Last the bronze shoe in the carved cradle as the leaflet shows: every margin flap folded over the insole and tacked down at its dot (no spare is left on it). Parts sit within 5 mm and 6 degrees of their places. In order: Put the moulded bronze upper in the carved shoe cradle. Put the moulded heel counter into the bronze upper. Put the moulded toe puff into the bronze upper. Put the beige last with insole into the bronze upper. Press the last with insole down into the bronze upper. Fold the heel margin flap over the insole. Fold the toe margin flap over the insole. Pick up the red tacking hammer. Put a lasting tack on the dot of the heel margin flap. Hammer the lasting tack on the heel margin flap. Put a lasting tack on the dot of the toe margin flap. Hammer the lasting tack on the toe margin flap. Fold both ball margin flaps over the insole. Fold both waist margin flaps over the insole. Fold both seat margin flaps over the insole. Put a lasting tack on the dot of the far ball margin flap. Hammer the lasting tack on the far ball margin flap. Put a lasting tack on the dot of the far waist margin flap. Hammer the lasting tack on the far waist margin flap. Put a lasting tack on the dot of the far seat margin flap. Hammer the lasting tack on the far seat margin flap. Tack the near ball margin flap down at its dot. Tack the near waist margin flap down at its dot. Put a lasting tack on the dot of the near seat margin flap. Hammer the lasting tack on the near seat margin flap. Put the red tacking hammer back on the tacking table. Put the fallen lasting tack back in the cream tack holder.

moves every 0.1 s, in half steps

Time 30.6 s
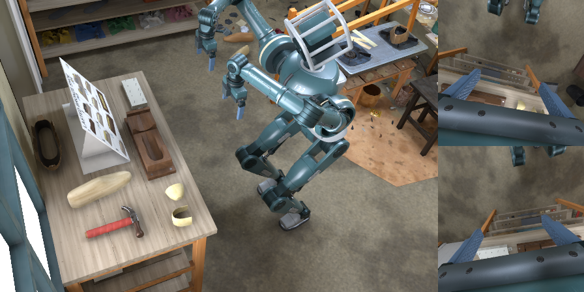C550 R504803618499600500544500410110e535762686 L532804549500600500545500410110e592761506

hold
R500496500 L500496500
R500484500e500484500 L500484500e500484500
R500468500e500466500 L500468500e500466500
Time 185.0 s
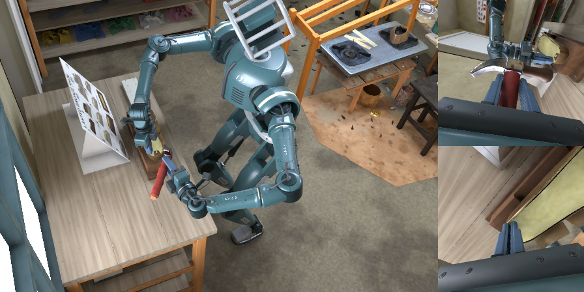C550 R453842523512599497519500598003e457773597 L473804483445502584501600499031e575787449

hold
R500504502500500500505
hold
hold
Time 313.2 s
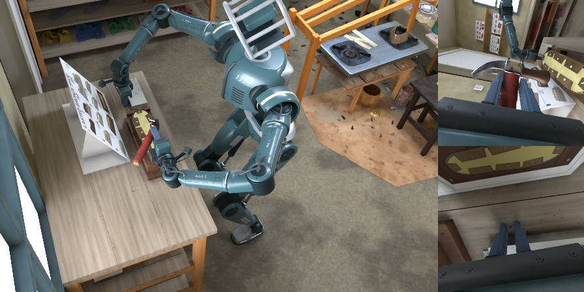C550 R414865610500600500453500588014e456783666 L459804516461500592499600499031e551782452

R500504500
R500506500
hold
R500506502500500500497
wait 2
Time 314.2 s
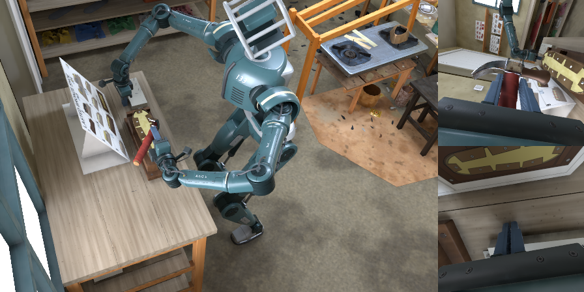C550 R414865610499600500453500588004e456783666 L459804516461500592499600499031e551782452

R500504502500500498497
hold
hold
R502506500502500500508
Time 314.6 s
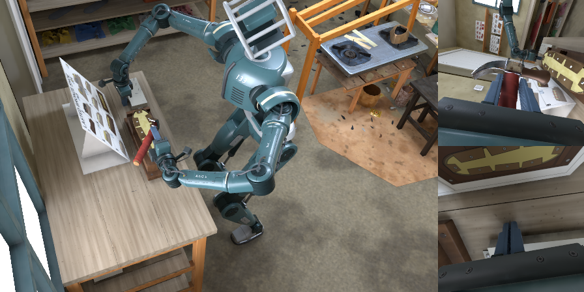C550 R414865610500600500453500588002e456783666 L460804516461500592499600499031e551782452

hold
R500504500
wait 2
R500500500
hold
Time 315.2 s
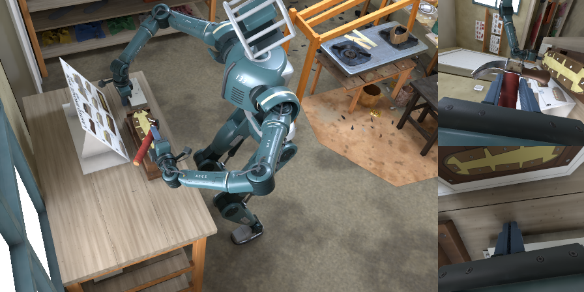C550 R414865610500600501453500588003e456783666 L459805516461500592499600499031e551782452

R502494500
R502486500498500502500
R500482500493502511500
R500484500490502523500
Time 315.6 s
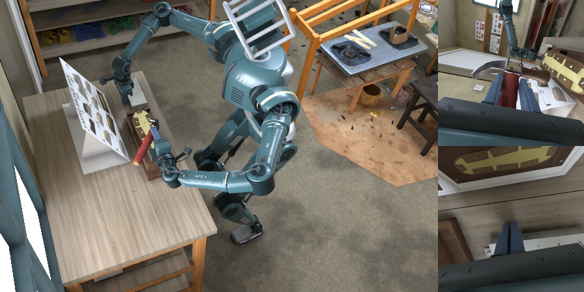C550 R414862610494600497454500589003e457782668 L459804516461500592499600499031e551782452

R500488502483504536500
R500492502478506544500
R502492500474506547500
R502490500474506547500
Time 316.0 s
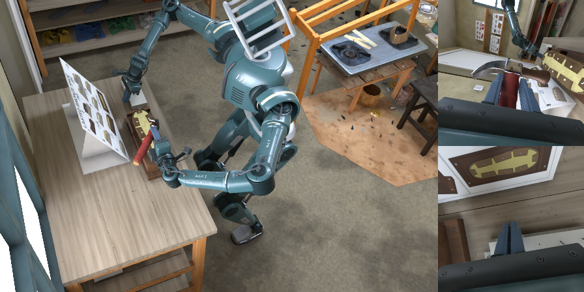C550 R414860611461591483458499591003e466783681 L459804516461500592499600499031e551782452

R502490500476506547500
R502490500480506542500
R502492500487504529500
R500494500492502517500
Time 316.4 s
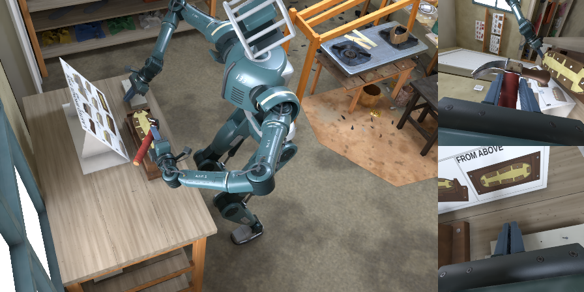C550 R415859611438574474461500592003e473787689 L459804516461500592499600499031e551782452

hold
hold
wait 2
R502500504
R505500506502498500500
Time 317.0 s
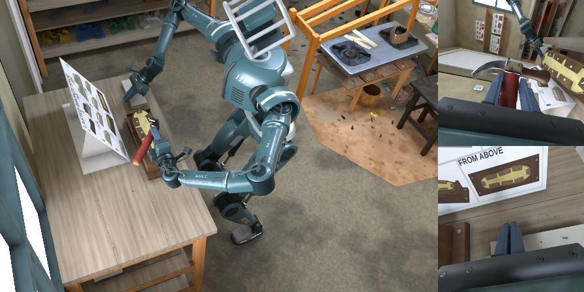C550 R415858611437573473461500592003e474788690 L459804516461500592499600499031e551782452

R506500503
R504498502
R502498502
R502498502502500498500
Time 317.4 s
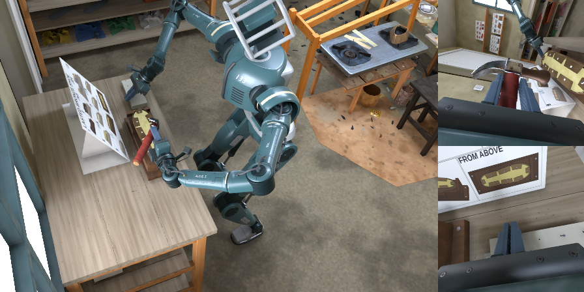C550 R416858612437573473460500592003e475788690 L459804516461500592499600499031e551782452

R504498502502500496500
R504498502501500494500
R502498502501500494500
R502496502503500494500
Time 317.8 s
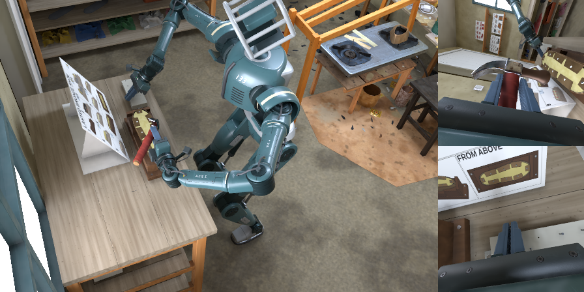C550 R416858612441576474460500592003e475787690 L459804516461500592499600499031e551782452

R504496502503500494500
R504498502503500494500
R504498502503500494500
R504498502503500494500
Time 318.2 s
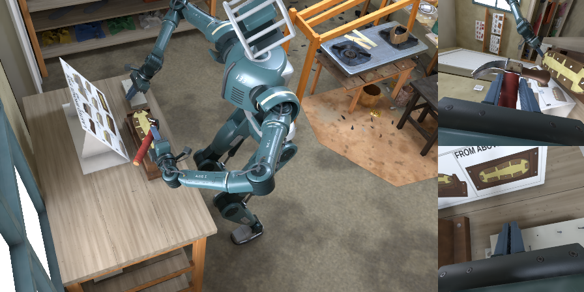C550 R417857612444580476460499592003e474786690 L459804516461500592499600499031e551782452

R506498501501500494500
R506500501501500494500
R506500503503500494500
R504498504503500494500
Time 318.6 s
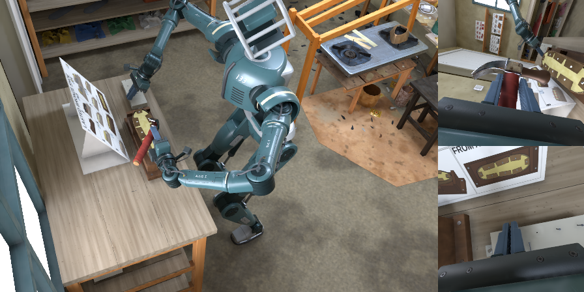C550 R419857613448583478460500592003e474786690 L459804516461500592499600499031e551782452

hold
hold
hold
R500498498500502500500e494492497
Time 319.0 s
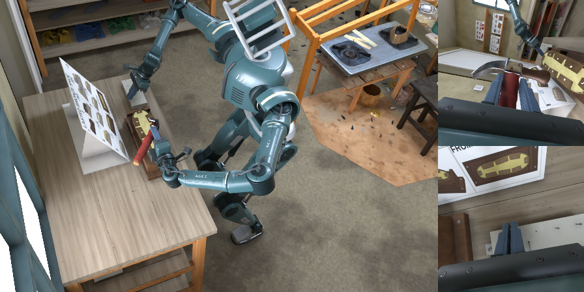C550 R419857613450584478460500592003e474785690 L459804516461500592499600499031e551782452

R500494498
R500490500
R504490502
R508492503
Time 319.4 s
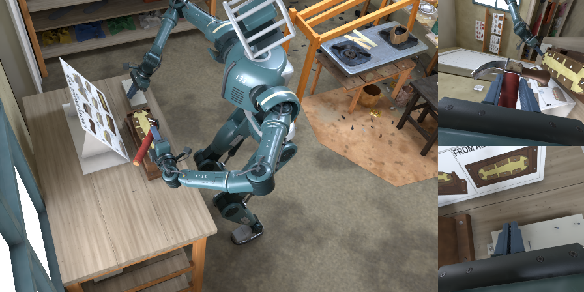C550 R419855613450584479461500592003e474784690 L459805516461500592499600499031e551782452

R511498505
R508504503
R504506502
R500504500
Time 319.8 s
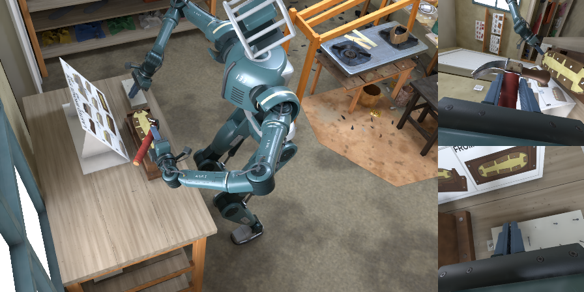C550 R421855613449584479461500592003e475784691 L459804516461500592499600499031e551782452

hold
hold
R500504502500500498500
R500506502
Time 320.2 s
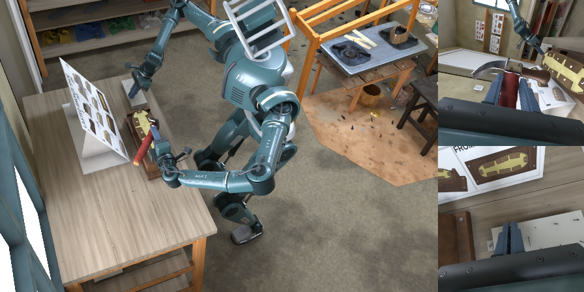C550 R421855613450584479461500592003e475784691 L459804516461500592499600499031e551782452

R500508502502500498500
R500508502
R500508502
hold
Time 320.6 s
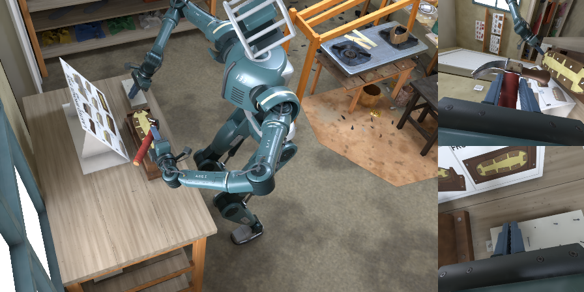C550 R420856614450584479461500592003e475785690 L459804516461500592499600499031e551782452

R502508500
hold
R500506500500500500508
hold
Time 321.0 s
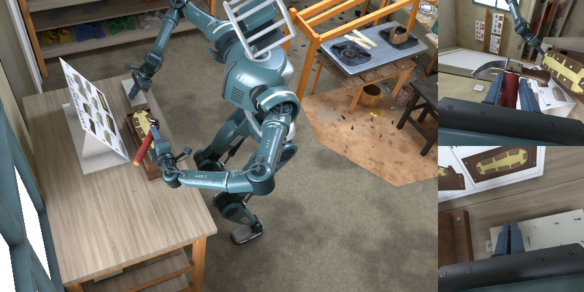C550 R421857614450584479461500592003e475785690 L459804516461500592499600499031e551782452

hold
hold
hold
hold
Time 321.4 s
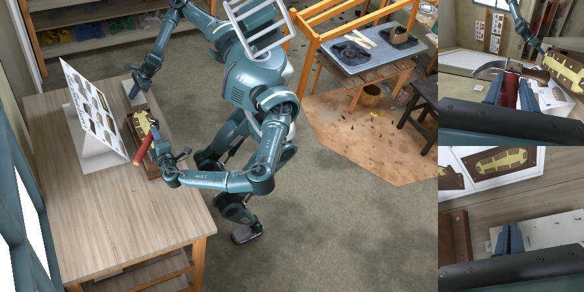C550 R421857614450584479461500592003e475785690 L459804516461500592499600499031e551782452

R500500500503500492500
R500500502505500485500
R500500500508500481500
R502500500510500477500
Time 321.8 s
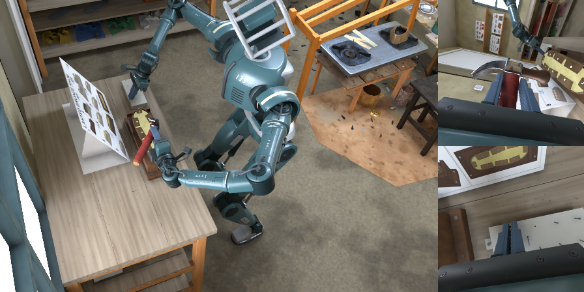C550 R421857614461590483461500592003e472784688 L459804516461500592499600499031e551782452

R502500502512500475500
R500500502513500471500
R502498500513500471500
R502498500513500471500e470482463
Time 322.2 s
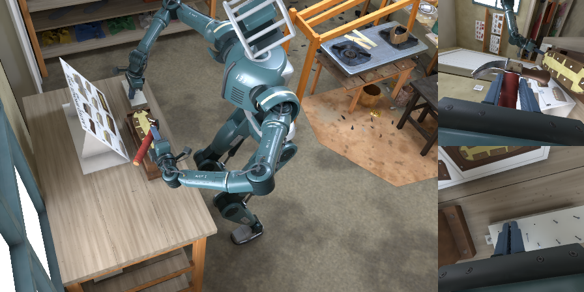C550 R421857614482598492461500592003e467782682 L459805516461500592499600499031e551782452

R502498502511500473500
R500498502510500475500
R502500502508500481500
R502500500507500487500
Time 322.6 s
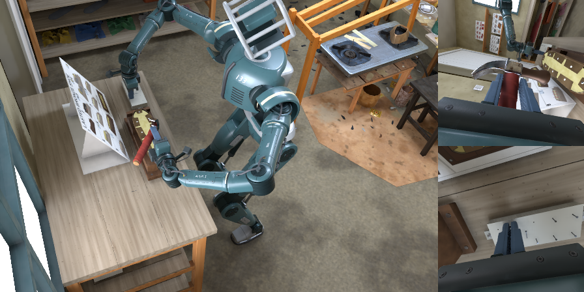C550 R422857614499600499461500592003e462780675 L459804516461500592499600499031e551782452

hold
hold
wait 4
R500502502
hold
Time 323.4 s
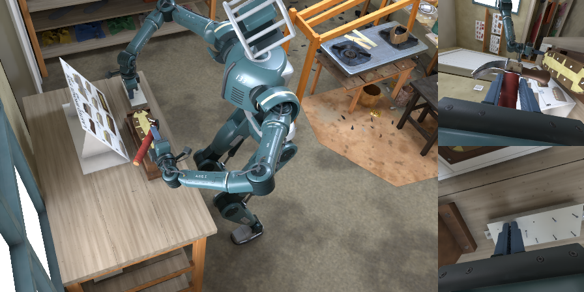C550 R422857614500600500461500592003e461780674 L459804516461500592499600499031e551782452

hold
hold
R500494500
R498490498
R487492493
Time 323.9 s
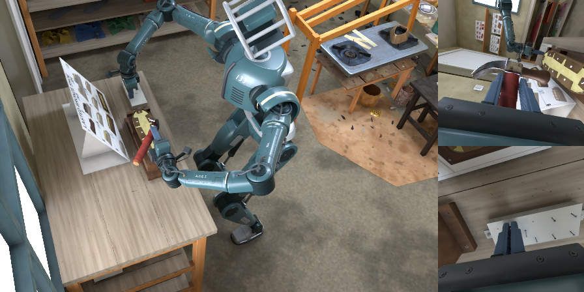C550 R421856614500600500461500592003e461779674 L459804516461500592499600499031e551782452

R479496488
R479502488
R483506492
R489508495498498500500
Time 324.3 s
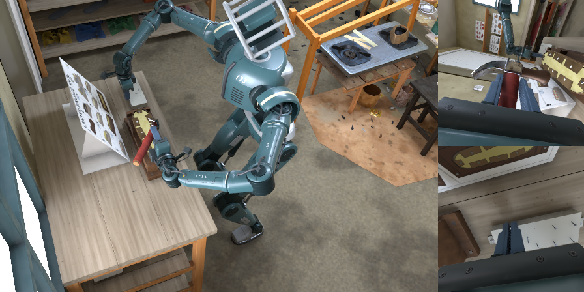C550 R417857612500600500461500592003e458780670 L459804516461500592499600499031e551782452

R496510498
R500510500500500500500
R504506502
R506502503
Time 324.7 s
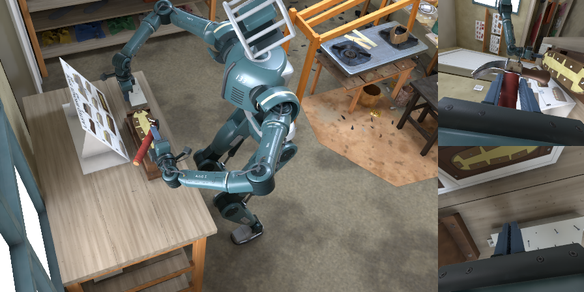C550 R417858612500600500461500592003e458780670 L459804516461500592499600499031e551782452

R506500503
hold
R504498502
R504498502
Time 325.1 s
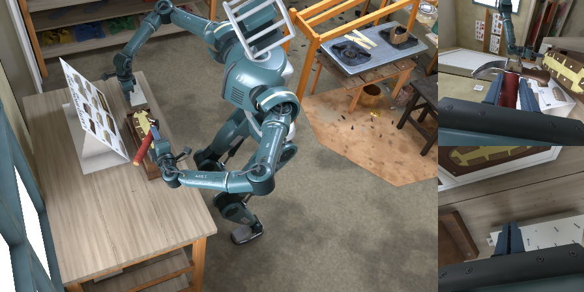C550 R418858612500600500461500592003e459780671 L459805516461500592499600499031e551782452

R504498504
R504498504
R504498502
R506498501
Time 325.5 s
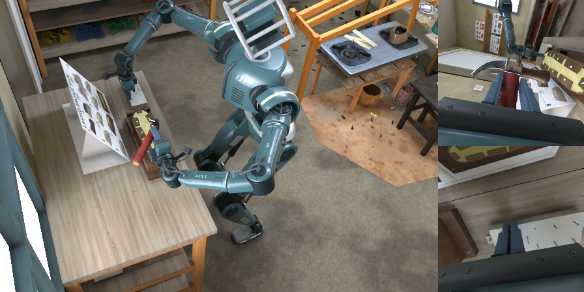C550 R419858613500600500461500592003e459780672 L459804516461500592499600499031e551782452

R506498501
R504500502
R504500502
hold
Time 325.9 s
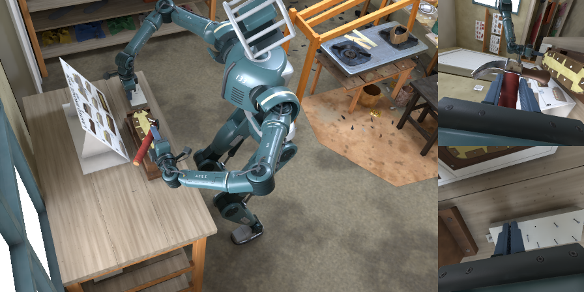C550 R420858613500600500461500592003e460780672 L459804516461500592499600499031e551782452

hold
hold
R500500502
R502500504
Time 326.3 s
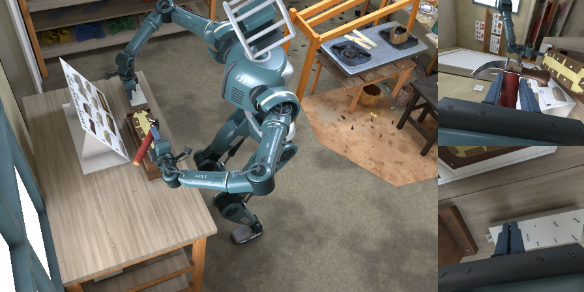C550 R420858613500600500461500592003e460780673 L459804516461500592499600499031e551782452

R502500504500502500500
hold
hold
R500500500500500500490 L489518509500500500500
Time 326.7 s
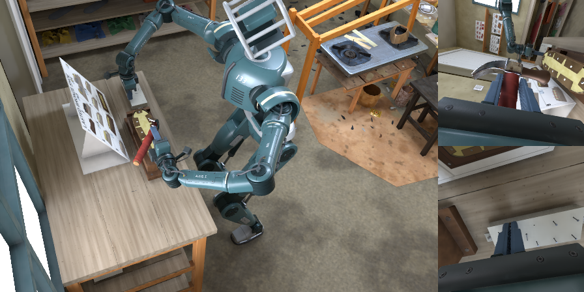C550 R420858614500600500462500592003e460780673 L459804516461500592499600499031e551782452

L478540518
L467562527500500498500
L465574528
R500498498 L476568518500498498500
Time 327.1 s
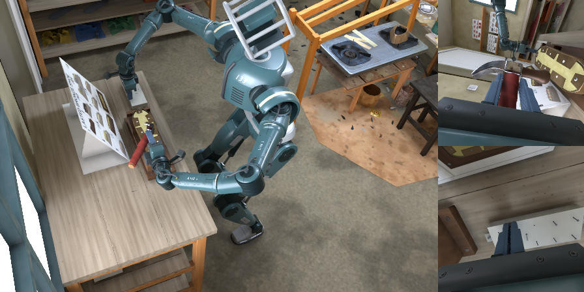C550 R420858614500600500461500592002e460780673 L453817521461501592500600499031e542789455

R498494498 L491554507
R498486498 L500534502498500500500
R498482500 L502518500
R498474500
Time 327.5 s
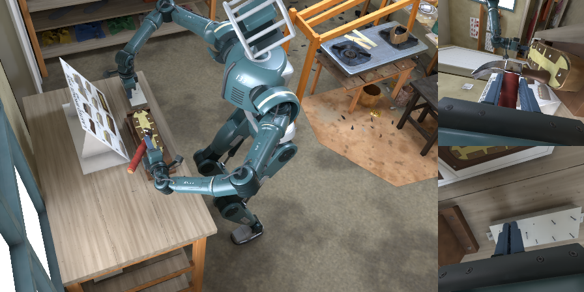C550 R420855613500600500461500592002e460779673 L452825522461502592500600498030e540793456

R500466496500498500500
R506458481500486500500
R513450465502474500500
R520446442502460500500
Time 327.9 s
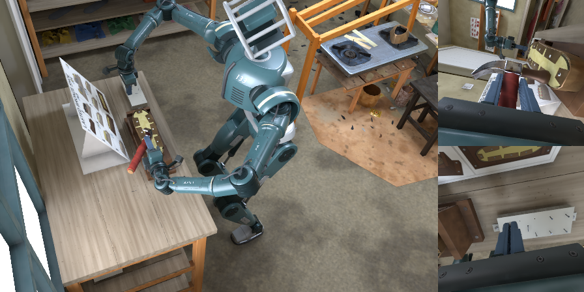C550 R421846609500600500452500588002e460777672 L452825522461501592500600498031e540793456

R527448425500450500500e480470456
R530452415500448500500
R529458411500456500500
R531474405500472498500
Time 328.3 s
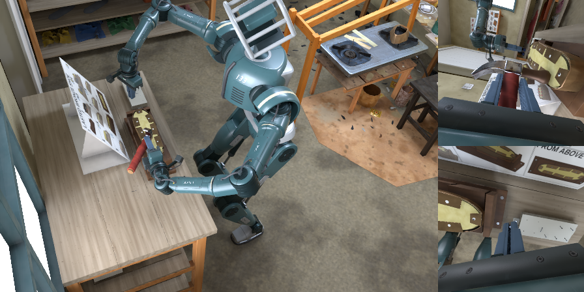C550 R427835591499600501424499565002e455771660 L452825522461501592500600499031e540793457

R532488398500486498500
R532498398
R531504405e486494417
R521506432e494492442
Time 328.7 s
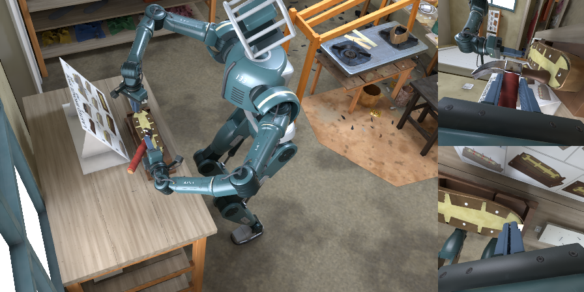C550 R435834569500600501420500560002e450769641 L452825522461501592500600499031e540793457

R512506463
R504502483
hold
hold
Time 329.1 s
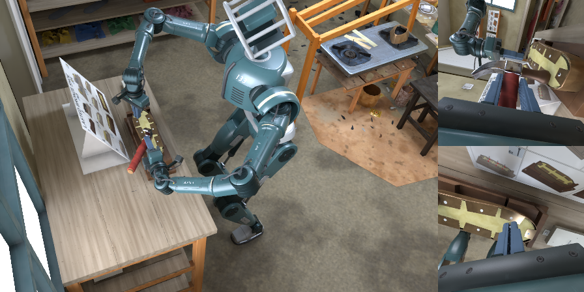C550 R436835564500600501420500560002e450769636 L452825522461501592500600499031e540793456

hold
R498506502
R498512502
R498518502
R498520502 L500506500
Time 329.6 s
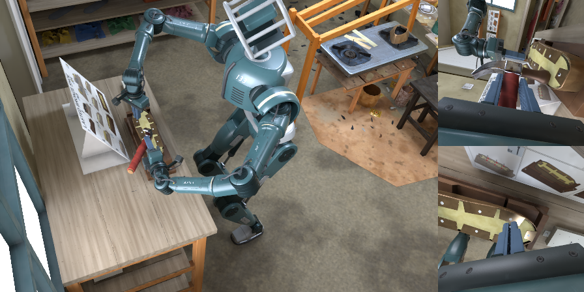C550 R436837564500600501420500560002e450770636 L452825522461501592500600499031e540793456

R498516500500500498500
R500512500
R500508500
R500508500
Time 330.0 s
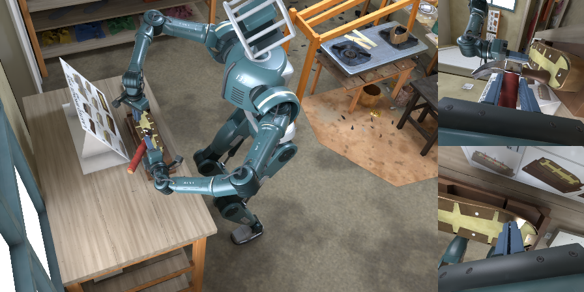C550 R436840564501600501420501560002e449771636 L452825522461501592500600499031e540793457

R500508500
hold
R500508502500500500500 L500506500498500498500
hold
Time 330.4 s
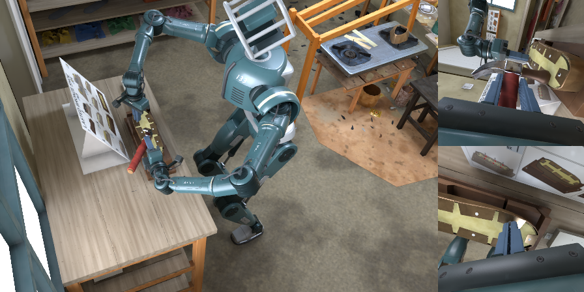C550 R436840564501600500420501560002e449772636 L452825522460502592500600498031e540793457

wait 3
R500510502
hold
R500512502
hold
hold
